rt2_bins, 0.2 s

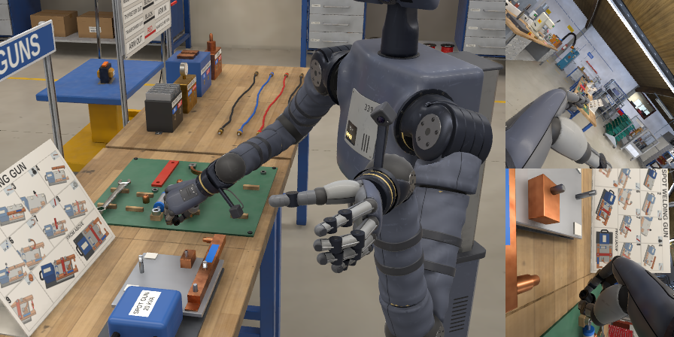R 438 -356 61, 11 -61 -78, 98 18 0, 6, tips 16 31 124, 16 59 126, 6 45 63, -10 43 56, -22 41 50. L 462 489 501, 100 7 4, 8 -99 -11, 96, tips 15 12 123, 21 -106 124, 4 -106 125, -13 -107 122, -28 -104 102. Base. Camera 737 1124 872, -30 -86 -41, -95 33 -1

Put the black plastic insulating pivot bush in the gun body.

0 135 138 136 155 133 128 255 128 128 128 128 128 128 128 128 128 128 128 128 128 128 128 128 128 128 128 128 128 0 128 128 128 128 128 128 128 128 128 128 128 128 128 128 128 128 128 128
